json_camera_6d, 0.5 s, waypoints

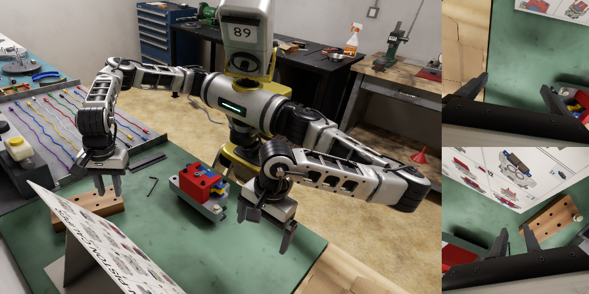R -290 115 732, -5 83 56, -100 -4 -4, 32. L 94 196 645, -5 83 56, -73 -41 54, 110. Base. Camera 664, 6 -83 -56
{"right": {"position": [-0.290, 0.115, 0.732], "rotation": [0.012, 0.564, -0.826, -0.999, -0.036, -0.039], "gripper": 0.032}, "left": {"position": [0.094, 0.196, 0.645], "rotation": [-0.682, 0.378, -0.626, -0.730, -0.414, 0.544], "gripper": 0.110}, "base": [0.000, 0.000, 0.000]}

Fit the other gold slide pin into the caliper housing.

{"right": {"position": [-0.465, 0.106, 0.772], "rotation": [-0.006, 0.558, -0.830, -0.998, -0.052, -0.028], "gripper": 0.032}, "left": {"position": [0.094, 0.196, 0.645], "rotation": [-0.682, 0.378, -0.626, -0.730, -0.414, 0.544], "gripper": 0.110}, "base": [0.000, 0.000, 0.000]}
